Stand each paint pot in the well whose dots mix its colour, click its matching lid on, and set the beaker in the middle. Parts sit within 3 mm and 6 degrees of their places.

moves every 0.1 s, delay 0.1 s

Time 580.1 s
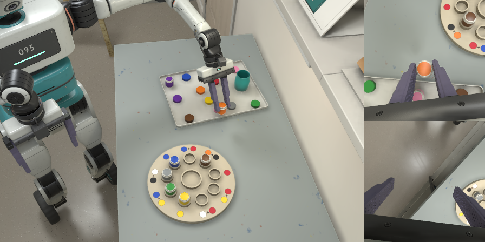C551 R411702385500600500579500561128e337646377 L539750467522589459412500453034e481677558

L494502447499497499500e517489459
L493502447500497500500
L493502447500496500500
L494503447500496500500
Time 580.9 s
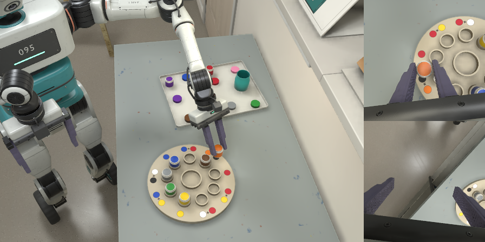C551 R411702385500600500579500561128e337646377 L532753417526589462418500443034e491671511

L494503450499497499500
L495505456499497499500
L497511468
L498516480500499500500
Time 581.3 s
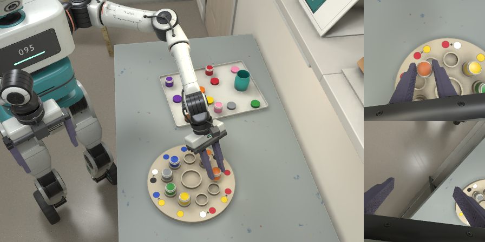C551 R411702385500600500579500561128e337646377 L529756398528589463420500440034e486675492

L499515491
L500510497
L501505500
hold
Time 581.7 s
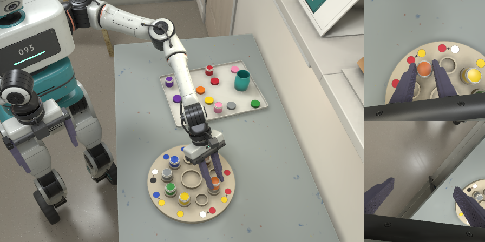C551 R411702385500600500579500561128e337646377 L529760396528588463420500440034e485678488

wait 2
L500503501
L500506500
L500508500
L500509500e499502496
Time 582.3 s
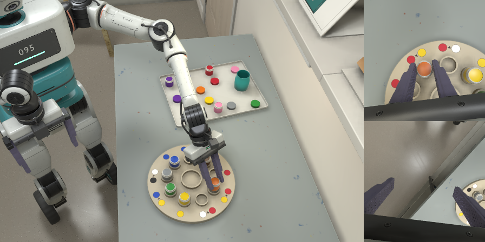C551 R411702385500600500579500561128e337646377 L529762396528589463420500440034e485679488

L500509500
L500508500
L499507500
L500505500500499500510
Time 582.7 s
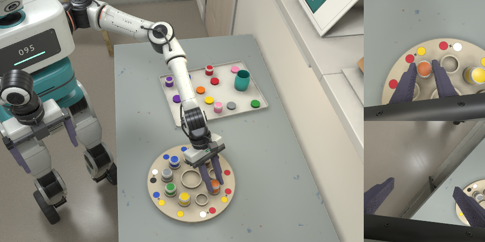C551 R411702385500600500579500561128e337647377 L529766396528589463420500440034e484680487

L500503500500499500509
hold
hold
hold
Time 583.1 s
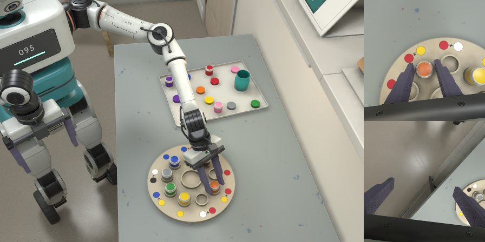C551 R411702385500600500579500561128e337646377 L529767396529588463421500439043e484681486

hold
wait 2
L500494500
L500486501
L501477502
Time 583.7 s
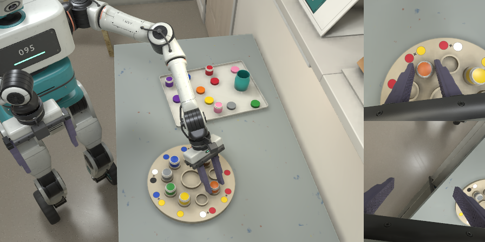C551 R411702385500600500579500561128e337647377 L529765396529588463421500439043e484681487

L501472507500500500503
L502477522
L503486538
L504495549
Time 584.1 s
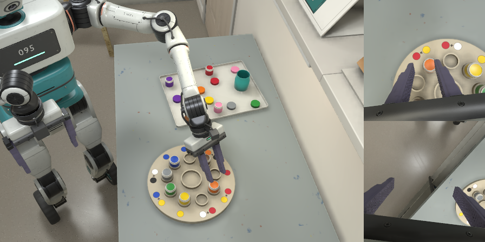C551 R411702385500600500579500561128e337647377 L530755403529588463421500439043e487674493

L505500552
L505503553
L505503554e501497550
L505502554
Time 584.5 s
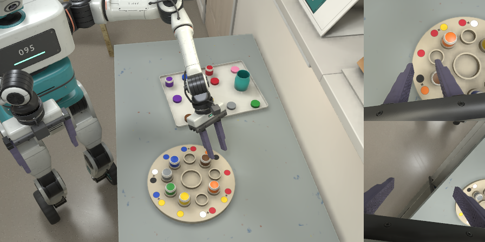C551 R411702385500600500579500561128e337647377 L532755426529588463421500439046e491671516

L505502553
L505503554
L505503554
L504503553
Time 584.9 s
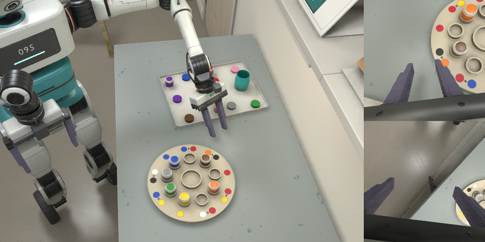C551 R411702385500600500579500561128e337646377 L535756450529588463421500439046e489672538

L505502553
L505502553
L505503553
L505505549
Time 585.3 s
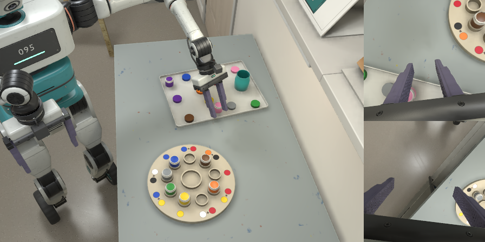C551 R411702385500600500579500561128e337646377 L537757473529588463421500439046e481677558

L504509542
L503516528
L502521515
L501518506
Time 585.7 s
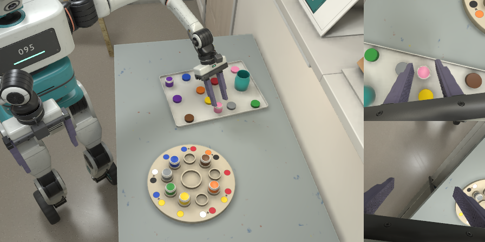C551 R411702385500600500579500561128e337646377 L539762489528588463421500439046e474680569

L500511501
L500505500
L500502500
hold
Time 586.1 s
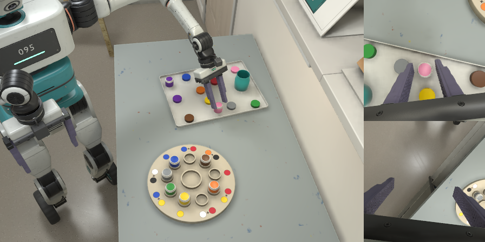C551 R411702385500600500579500561128e337646377 L539767490529588463421500439046e475680568

hold
L500504500
L500509500
L500510500
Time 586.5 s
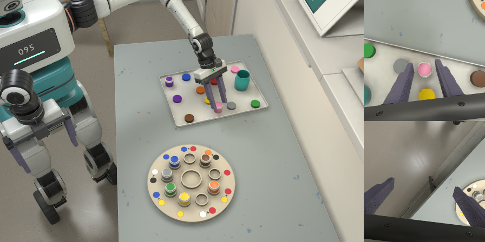C551 R411702385500600500579500561128e337646377 L539768490529589463421500439046e475680568

L500508500
L500504500
hold
hold
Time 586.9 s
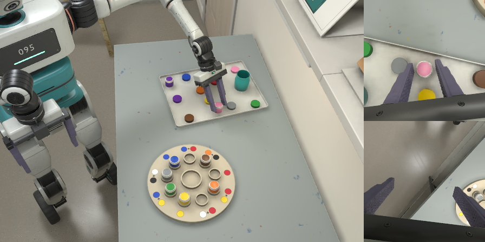C551 R411702385500600500579500561128e337646377 L539771490529588463421500439046e476680567

L500500500500501500483
hold
hold
hold
hold
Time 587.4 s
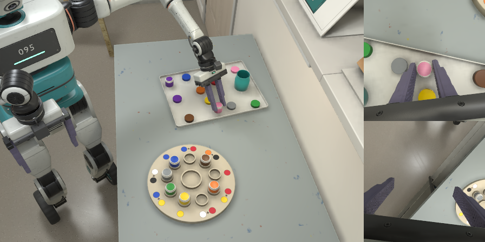C551 R411702385500600500579500561128e337646377 L539771490528588463420500440035e476680567

hold
L500500500500500500494
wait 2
L500493500
L500486500
L499476498
L498471492
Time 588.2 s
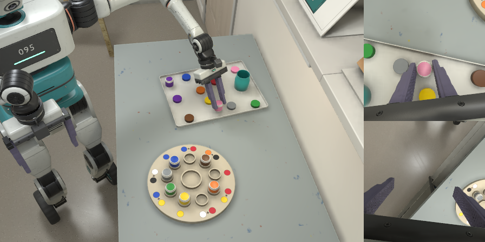C551 R411702385500600500579500561128e337646377 L539767490528589463420500440035e475680568

L496474477
L494482462
L491489451
L490493447
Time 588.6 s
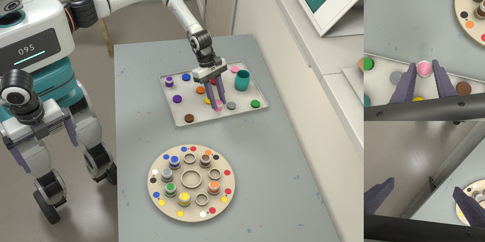C551 R411702385500600500579500561128e337646377 L536756475528589463420500439035e479678562

L490494446
L490495446
L490496446
L490495446e515491454
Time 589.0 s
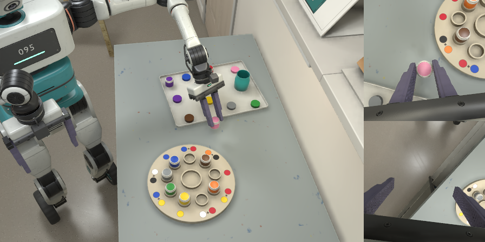C551 R411702385500600500579500561128e337646377 L532754454528589463420500439035e486676549

L490495446e512490453
L491494446
L490495446
L490494446
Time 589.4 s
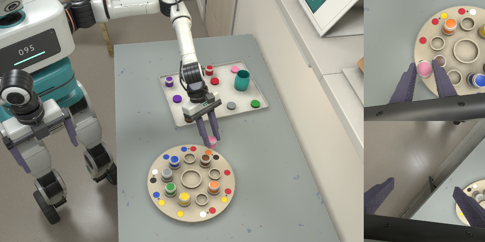C551 R411702385500600500579500561128e337646377 L527752430528589463420500439035e491672528

L490495446
L490495446
L490495447
L490495447
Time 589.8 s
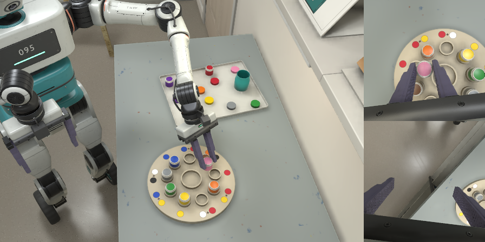C551 R411702385500600500579500561128e337646377 L522750406528589463420500439035e490672505

L491502452
L493512460
L497521477
L499524492499500499500
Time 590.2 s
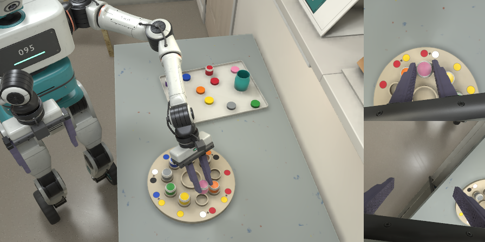C551 R411702385500600500579500561128e337646377 L518753386528589463420500439035e483676484

L501519499
L501512501
L501506501
hold
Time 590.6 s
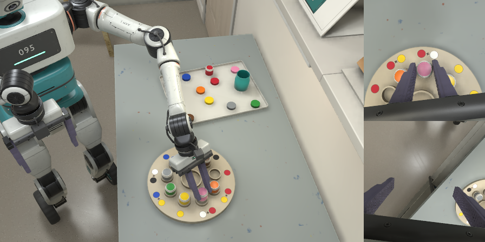C551 R411702385500600500579500561128e337646377 L518760386529588463420500439035e481680481

hold
hold
L500502500e499496499
L500505500e499500497
L500507500e499503497
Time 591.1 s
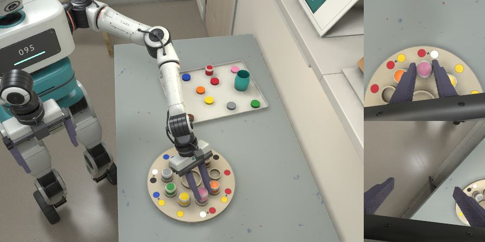C551 R411702385500600500579500561128e337646377 L518761386529588463420500439035e481680481

L499510500e499506497
L500510500
L500509500
L500506500
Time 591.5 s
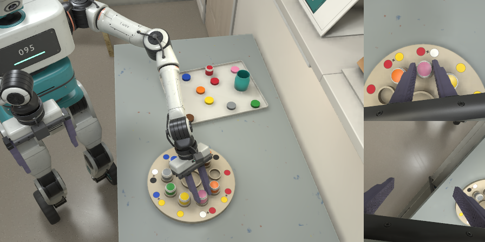C551 R411702385500600500579500561128e337647377 L518765386529588463420500439035e481683480

L500505500500500500510
L500503500500500500508
L500501500
hold
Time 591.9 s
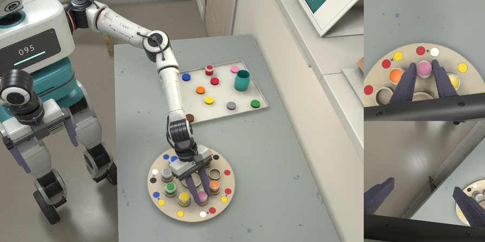C551 R411702385500600500579500561128e337646377 L518767386529588463420500439035e480684480

hold
hold
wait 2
L500494500
L500486500
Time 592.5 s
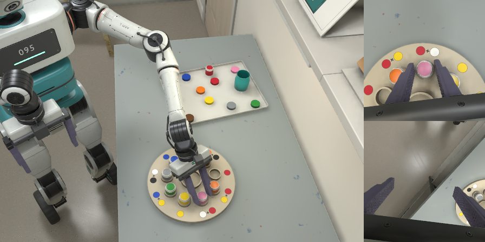C551 R411702385500600500579500561128e337646377 L518767386529588463420500439043e481683480

L500477502
L498472507501500501503
L494477522503502502500
L491486538505503503500
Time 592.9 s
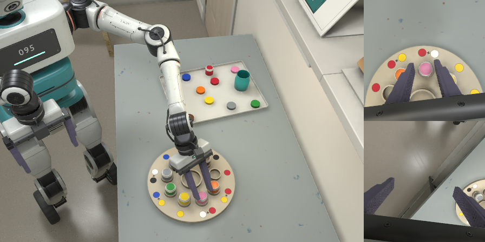C551 R411702385500600500579500561128e337646377 L517757388528589463420500440043e484676486

L489495548506504504500
L488500553506505505500
L487503555507505505500e510492542
L487503555507504505500e507493540
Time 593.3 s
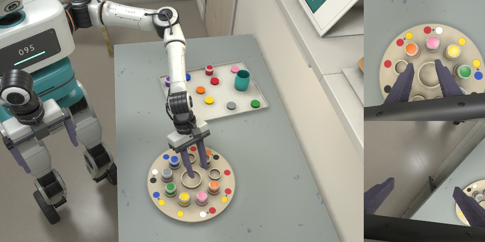C551 R411702385500600500579500561128e337647377 L514754407522592468417501444046e489673500

L486502555507504505500e504494542
L486503556507505505500
L487503555507505505500
L487503555508505505500
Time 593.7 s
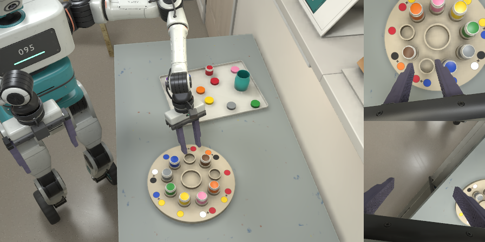C551 R411702385500600500579500561128e337647377 L508755431514596476413501450046e491671519

L487503555508505504500
L487503555508504504500
L487502556508504504500
L487502556508505504500
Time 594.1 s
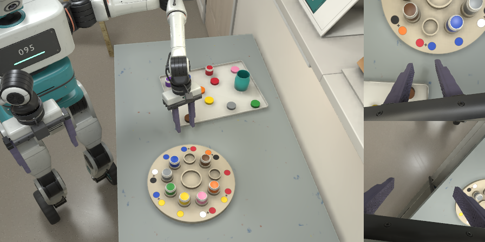C551 R411702385500600500579500561128e337646377 L503756455508599486410501456046e490672537

L487502555508505504500
L487502555508505504500
L487502555508504504500
L487502555508504503500
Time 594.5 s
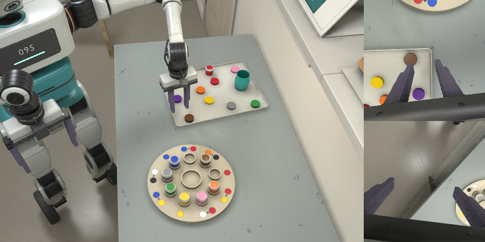C551 R411702385500600500579500561128e337646377 L498757479502600497407501463046e484676554

L487503555508505503500
L487502555508505503500
L487502555508504503500e471514531
L487503554508504503500e470515529
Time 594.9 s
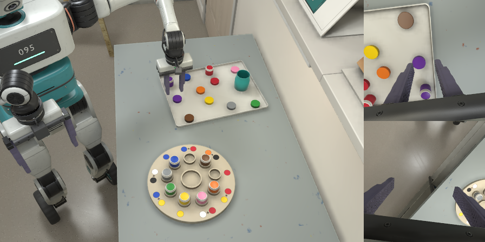C551 R411702385500600500579500561128e337646377 L492757506498600509404501470046e470682574

L488505550507504503500e471512524
L490508544507504502500
L493515529505503501500
L497521515503501500500
